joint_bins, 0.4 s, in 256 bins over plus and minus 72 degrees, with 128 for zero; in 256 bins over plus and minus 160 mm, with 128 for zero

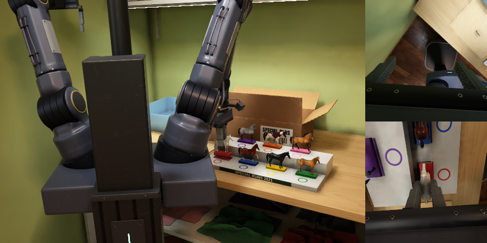R joints 11 19 -11 138 -50 26 152, 274 -303 79, -3 -6 -100, -81 59 -1, 17. L joints -12 19 1 50 -22 113 5, 457 264 504, 0 0 -100, 0 -100 0, 110. Torso joints 565. Base. Camera -997 -122 565, 95 -3 -30, -4 -100 -4

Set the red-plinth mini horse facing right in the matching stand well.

129 132 129 128 119 126 138 27 128 128 128 128 128 128 128 255 128 128 128 128
